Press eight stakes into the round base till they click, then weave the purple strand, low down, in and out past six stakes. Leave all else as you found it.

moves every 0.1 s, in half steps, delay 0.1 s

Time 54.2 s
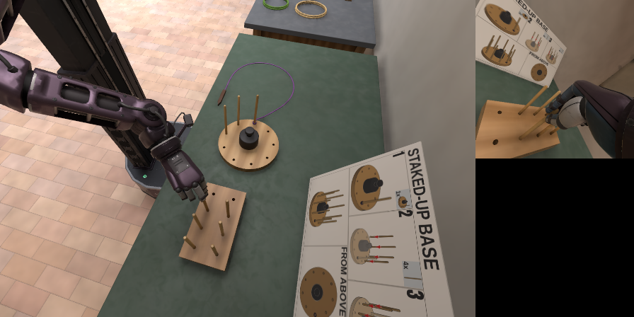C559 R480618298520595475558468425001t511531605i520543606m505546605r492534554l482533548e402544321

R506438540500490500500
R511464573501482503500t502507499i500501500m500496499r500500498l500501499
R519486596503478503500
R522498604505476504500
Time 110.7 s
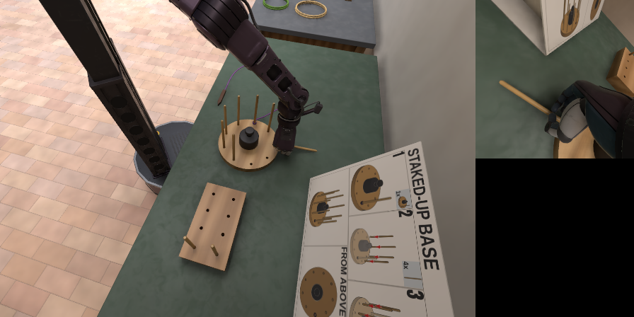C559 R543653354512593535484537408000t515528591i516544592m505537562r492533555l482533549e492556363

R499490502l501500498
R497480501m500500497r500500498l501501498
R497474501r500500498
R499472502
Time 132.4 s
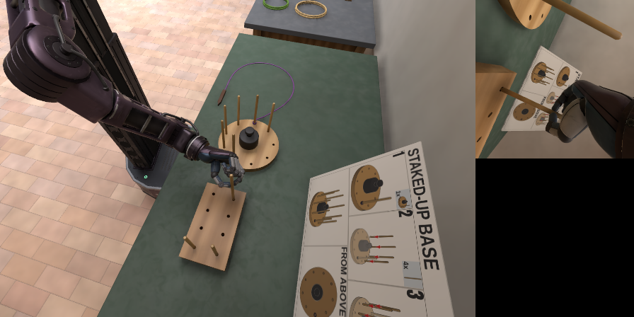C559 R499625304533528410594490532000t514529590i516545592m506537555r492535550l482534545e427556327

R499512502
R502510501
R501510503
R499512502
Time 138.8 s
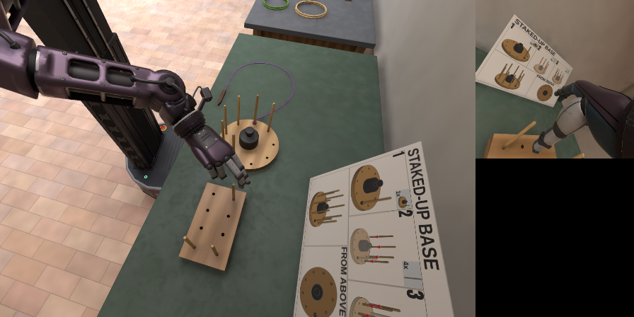C559 R496605304524595477568467434081t513490603i519589604m505588605r492534555l482533550e409541320

Rt500512501i501489501m500488500
Rt500513501i500488500m500488500
Rt500511500i500489500m500488500
Rt500512500i500489500m500488500
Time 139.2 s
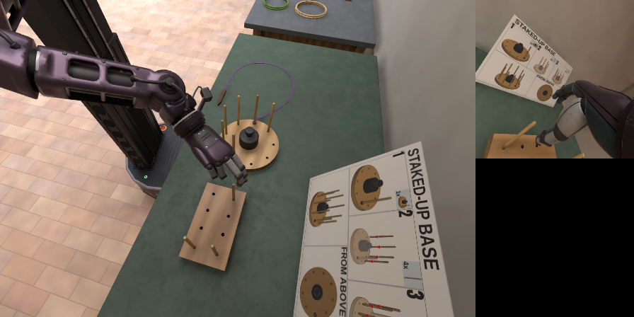C559 R496605304524595477568467434061t513502605i520576605m505576605r492534555l482533550e409541320

Rt500512500i500488500m500488500
Rt500511500i500488500m500488500
Rt500510500i500488500m500489500
Rt500509500i500494500m500495500
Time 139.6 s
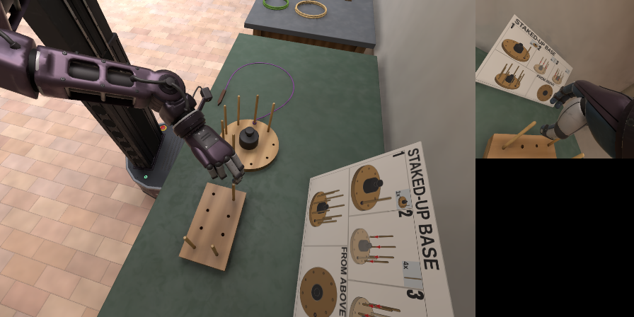C559 R496605304524595477568467434033t513516605i520562606m505561606r492534555l482533550e409541320

Rt500503500i500496500m500496500
Rt500504500i500498500
Rt500503499i500496499m500496499
Rt500502500i500499500m500499500
R499504502
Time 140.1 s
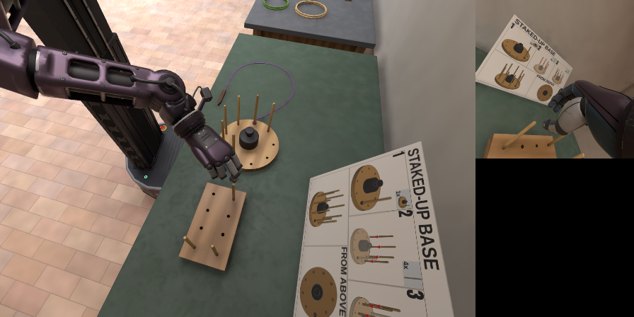C559 R496605304524595477568467434019t513523604i520554605m505554605r492534555l482533550e409541320

R499510502m500501500
R501512503m500501500
R501510503
hold
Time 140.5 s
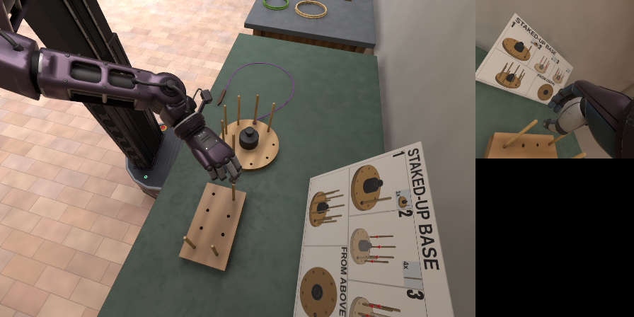C559 R496606304524595477568467434019t513523605i520555606m505555605r492534555l482533550e410542320

hold
hold
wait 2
R502508501
R504520502e515498500
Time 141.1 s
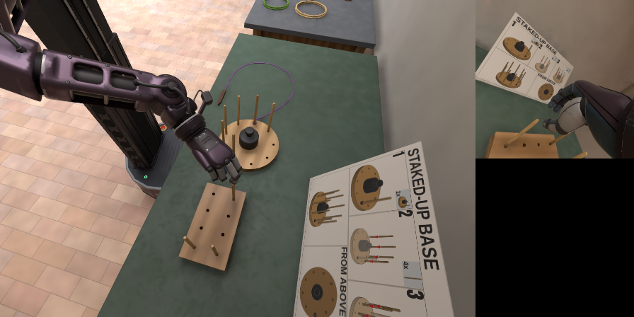C559 R496607304524594477568467434020t513523605i520555606m505555605r492534555l482533550e410542320

R505534502e523506503
R508540501500502500500
R505546504
R501540503
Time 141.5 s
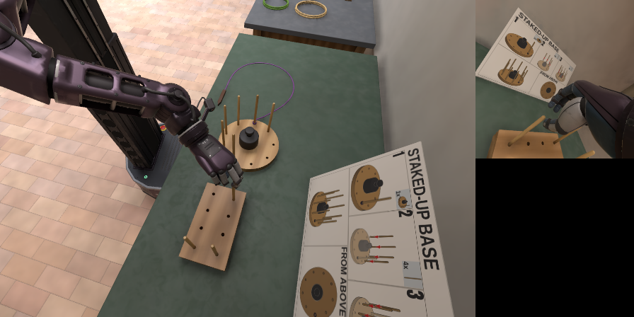C559 R497614304523595477567468434020t513523605i520555606m505555605r492534555l482533550e415545321

R499534502
R499524502
R499512502
R499504502
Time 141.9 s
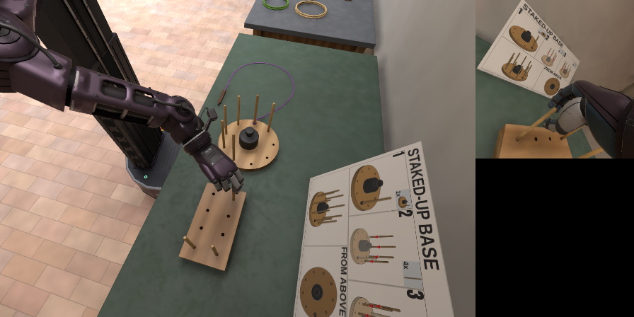C559 R498621304523595477567468434020t513523605i520555606m505555605r492534555l482533550e417547322

hold
Rt500506500i500494500m500495500
hold
Rt500506500i500494500m500495500
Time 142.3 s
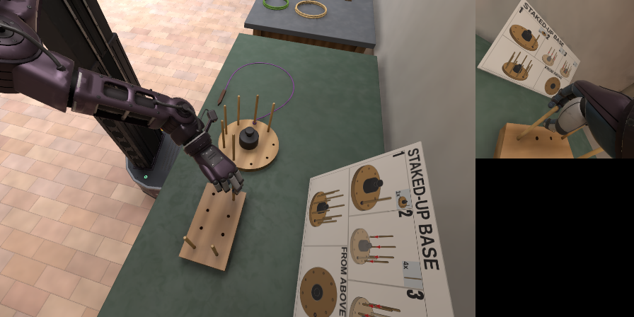C559 R498621304523595477567468434015t513525605i520553606m505553605r492534555l482533550e417547322

Rt500506500i500493500m500495500
Rt500505500i500494500m500495500
Rt500506500i500493500m500495500
Rt500503499i499497499m500499499
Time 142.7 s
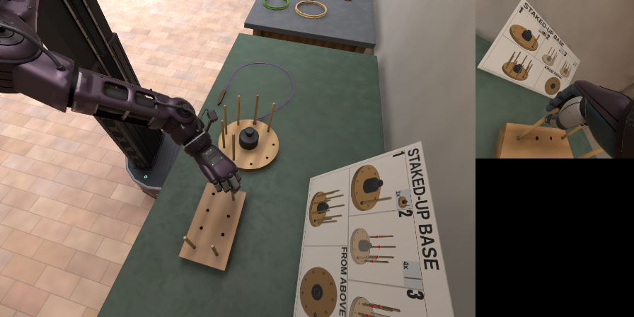C559 R498621304523595477567468434003t513531605i520545606m505548606r492534555l482533550e417547322

Rt500505498i499497498m500498498r500500499l500500499
R499496502i499499499m500497498r500500498l500500498
R499486502t501508498i501500500m500494498
R500468504t501508498r500500498l500500498
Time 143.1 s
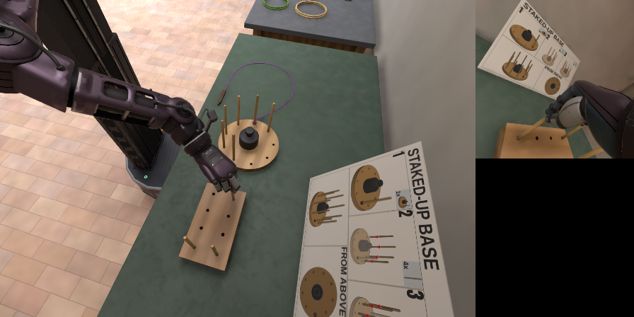C559 R498621304523595477567468434000t512532605i519540605m505548605r492534554l482533548e417547322

R502442510
R510426517500498500500
R527442543499490502500t499506498r500501498l500501499
R545470571501480503500
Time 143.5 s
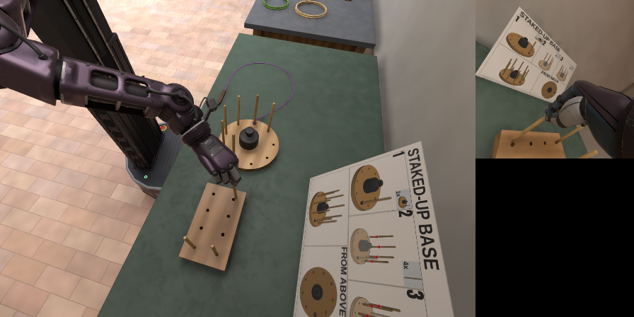C559 R499609306523595478568468434000t513533605i520541605m506547606r492534553l482533547e414543321

R559492588501476503500
R565502595503474503500e558508513
R564504597503474503500e563510517
R562502596501474503500e565506520
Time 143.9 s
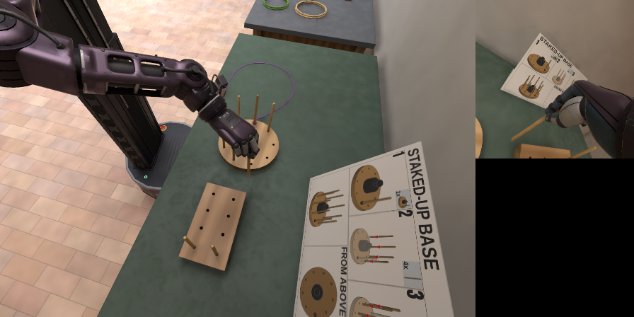C559 R511608324524595483579470446000t513533605i520540605m506547606r492535551l482534546e425545323

R562504596501476503500e564512524
R563504594503476503500e567510528
R560506592503476503500
R555504584502478501500
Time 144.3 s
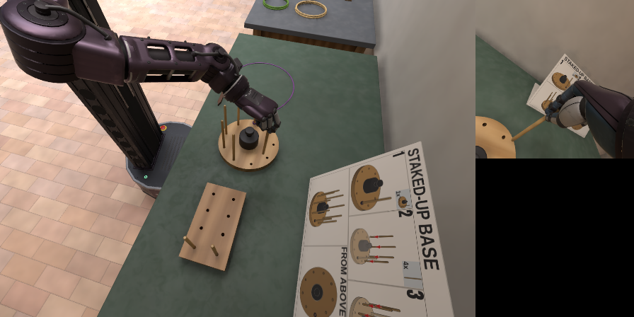C559 R522609341525596487587472459000t513533605i520540605m506547606r492535551l482534546e435546327

R541508564502482501500
R527516543502488501500
R512522523
R503524512500498500500
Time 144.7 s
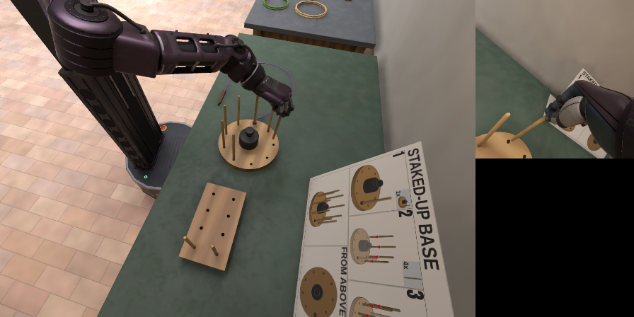C559 R531612355524597492592474470000t513533605i520541605m506547606r492535551l482534546e445550334

R500516504
hold
hold
hold
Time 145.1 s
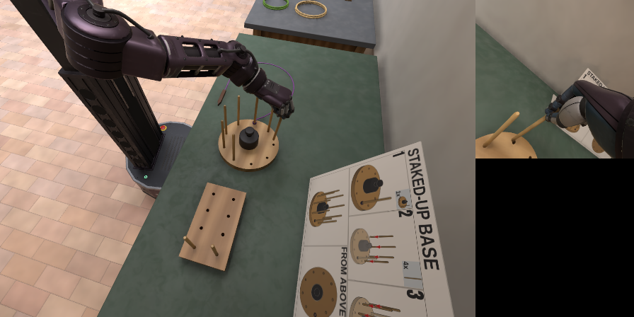C559 R532615355524597492592474470000t513533605i520541605m506547606r492535551l482534546e446551334

hold
R497500501
R499504497
R499506493
R499506493
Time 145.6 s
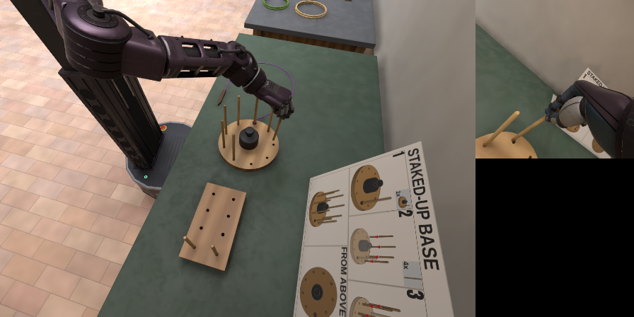C559 R532615355524597492592474470000t513533605i520541605m506547606r492535551l482534546e446551334

R499506493498500499500
R500508496
R501510498
R500510500
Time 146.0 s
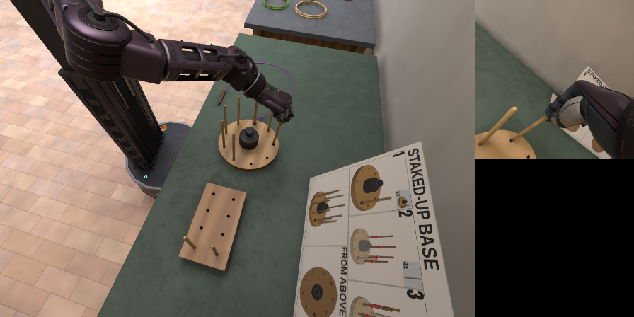C559 R532617353525597491592474471000t513533605i520541605m506547606r492535551l482534546e445552334

R499510502
R496510505498500499500
R495510506496500498500
R496510509495500498500
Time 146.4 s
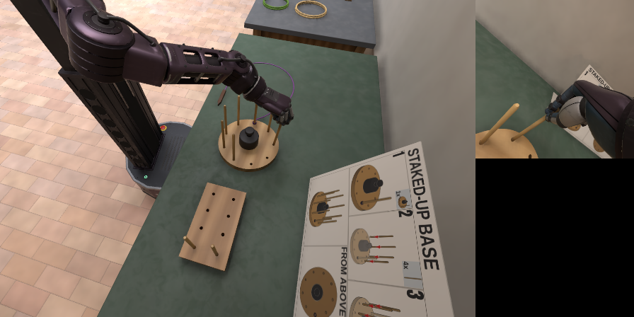C559 R532619353525596491592473471000t513533605i520541605m506547606r492535551l482534546e446554335

R496508509495500498500
R497510507
R498510504
R499512502e505500504
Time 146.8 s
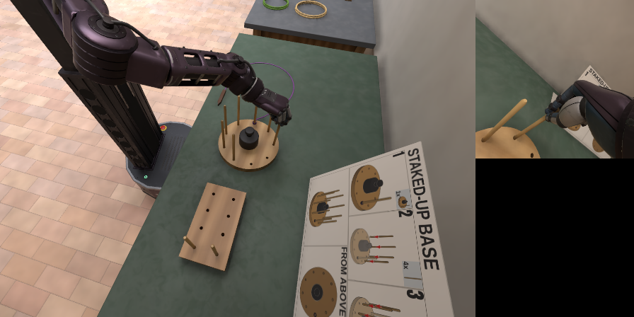C559 R531621354526596488591471471000t513533605i520541605m506547606r492535551l482534546e446555336

R499498502e498500499
hold
hold
hold
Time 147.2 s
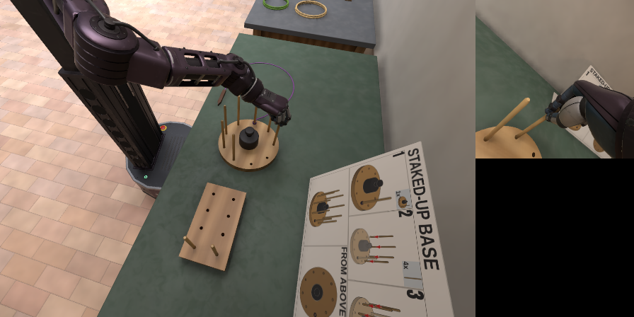C559 R531622355526596488592472472000t513534605i520541605m506547606r492535551l482534546e446556336

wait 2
Rm499495498
Rt500502499m500498499
Rt500499500m500501500
Rt500497500i500504501m500503500
Rt500495500i500506501m500505500
Rt500489499i500517500m500511499r500500502l500500501
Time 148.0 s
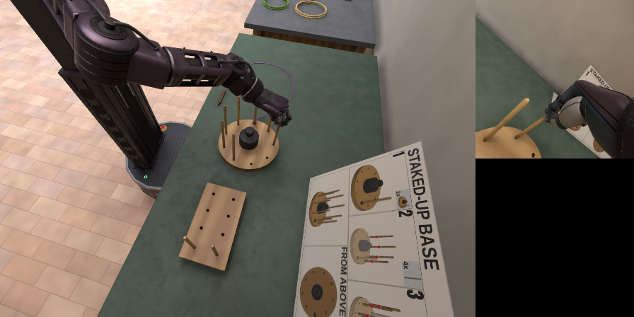C559 R532622355526596488592471472003t513530605i520541605m505550606r492535551l482534546e446556336

R498498499t500492499i501519499m500508499l500499502
Rt500495500i500517498m500503500
Rt500499500i500505499m500499500r500500502l500499502
Ri500498500
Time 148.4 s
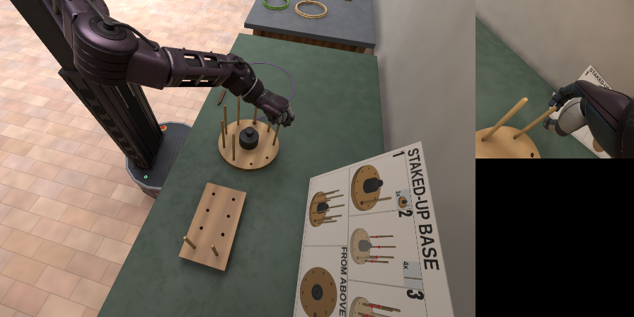C559 R531622354526596488591471471023t513523604i520560605m505556606r492535553l482533548e446555336

R498498504i500496501
R498488504i500497501r500500501l500500501
R498472504
R498446504i500499500r500499501
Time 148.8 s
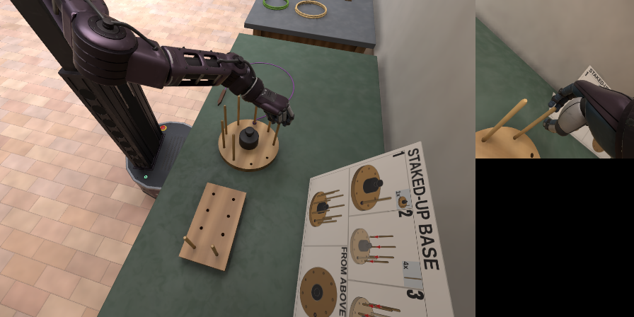C559 R531619354526596488592471471021t513523604i520556606m505556605r492534555l482533549e446554335

R496424498
R479426478499506497500
R462444452499514497500
R444470429501520498500e443476466
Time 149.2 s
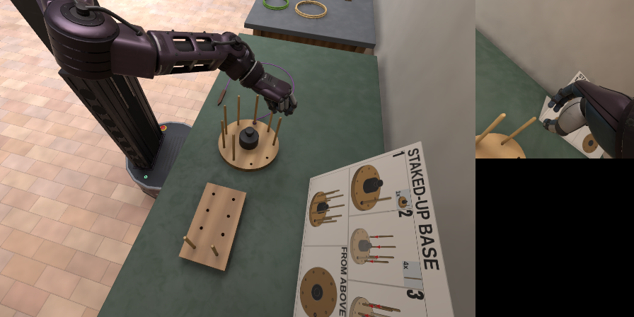C559 R529607351527595487590470469020t513523604i520555605m505556605r492534555l482533550e443549332

R436488419501522498500e436480467
R433500415500522500500
R434504413498524499500
R432504411499524497500
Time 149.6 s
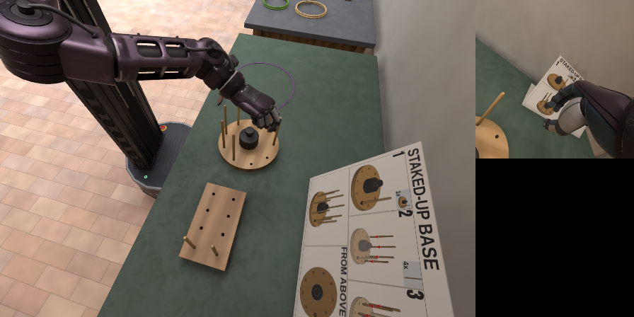C559 R515605332525595483583470454020t513523604i520555605m505556605r492534555l482533550e427545324

R432502411499524497500
R432502413501524498500
R434502413500524500500
R434502413500524500500
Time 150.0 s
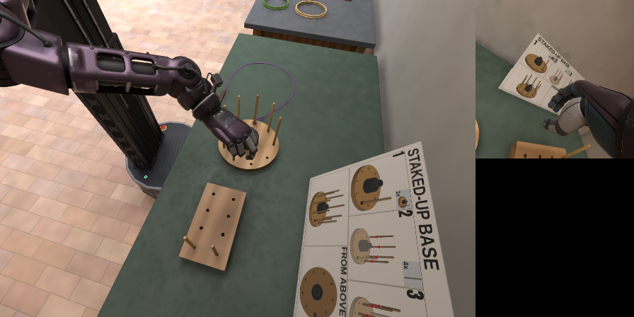C559 R501606313523595479574468440020t513523604i520555605m505556605r492534555l482533550e414543321

R434502413499524497500
R434502413499524497500
R432502411498524499500
R434502413500522500500
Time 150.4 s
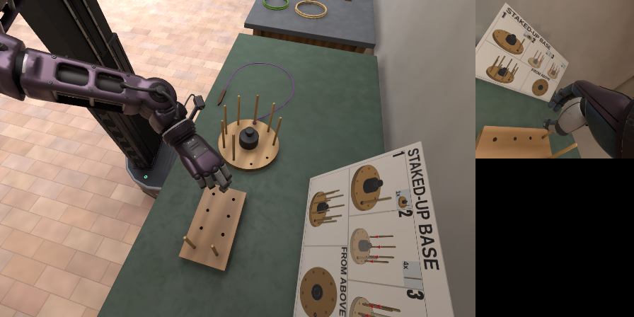C559 R488606295521595475562467429020t513523604i520555605m505556605r492534555l482533550e404540320

R434502413501524498500
R438500418499524497500
R444500425499520497500
R458500446498514499500
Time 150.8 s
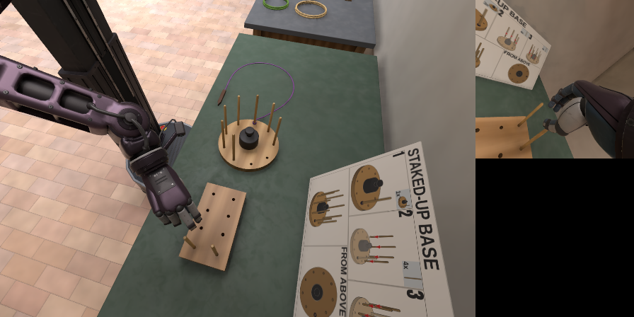C559 R475607278518594472550467420020t513523604i520555605m505556605r492534555l482533550e398538320

R472500465500510500500
R488500484
hold
hold
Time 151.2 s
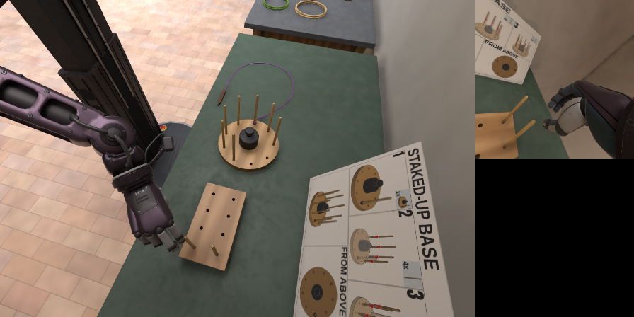C559 R471607272517594471547467418020t513523604i520555605m505556605r492534555l482533550e397537320

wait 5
R502498505
hold
R501498503
hold
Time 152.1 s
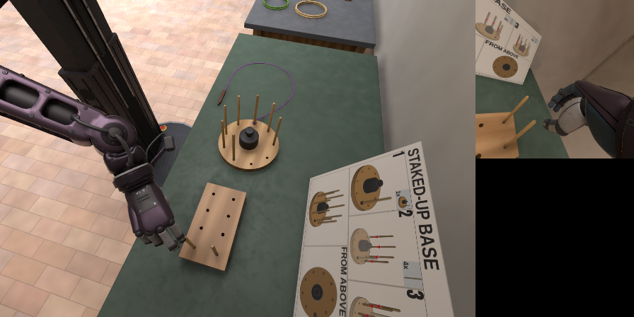C559 R471607273517594471547467418020t513523604i520555605m505556605r492534555l482533550e397538320

hold
R503508503
R506520507
R508534508
R509542509
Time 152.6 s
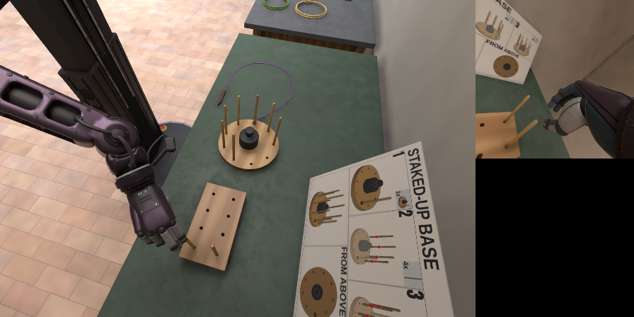C559 R472610273517594471547467418020t513523604i520555605m505556605r492534555l482533550e400539320

R508544508
R504540506
R499532502
R499524502
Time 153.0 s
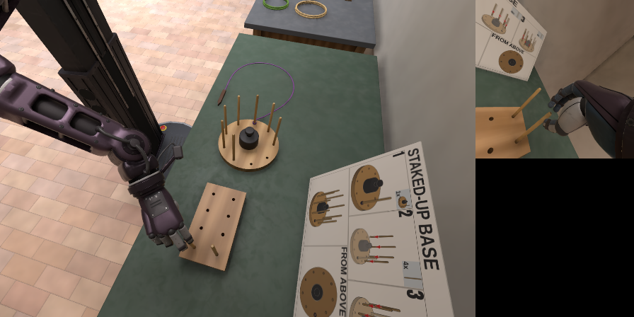C559 R473618274517594472547467418020t513523604i520555605m505556605r492534555l482533550e403542320

R499514502
hold
hold
Rt500504500i500494500m500495500
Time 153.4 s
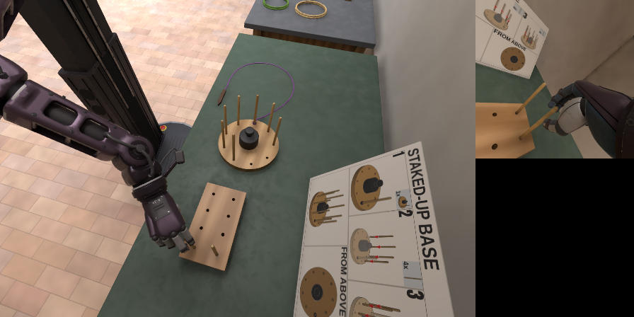C559 R473621274517594471547467418020t513523604i520555605m505556605r492534555l482533550e405543320

hold
Rt500504500i500494500m500495500
Rt500504500i500494500m500495500
Ri500494500m500495500
